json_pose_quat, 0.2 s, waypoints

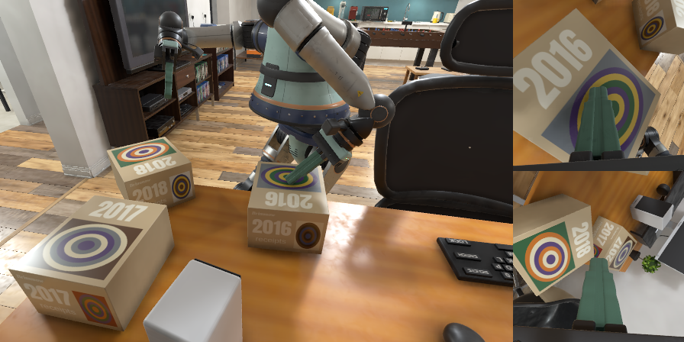R 491 16 994, 36 65 -67, 9 69 72, 0. L 336 364 855, 54 -41 -74, 0 -87 48, 0. Camera 710 755 1203, -49 -70 -52, -83 56 2
{"right": {"position": [0.491, 0.016, 0.994], "rotation": [0.153, 0.114, 0.907, 0.376], "gripper": 0.000}, "left": {"position": [0.336, 0.364, 0.855], "rotation": [0.241, 0.929, 0.069, 0.272], "gripper": 0.000}}

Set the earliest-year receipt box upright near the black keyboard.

{"right": {"position": [0.491, 0.017, 0.994], "rotation": [0.153, 0.114, 0.907, 0.375]}, "left": {"position": [0.315, 0.393, 0.851], "rotation": [0.226, 0.931, 0.103, 0.269], "gripper": 0.001}}
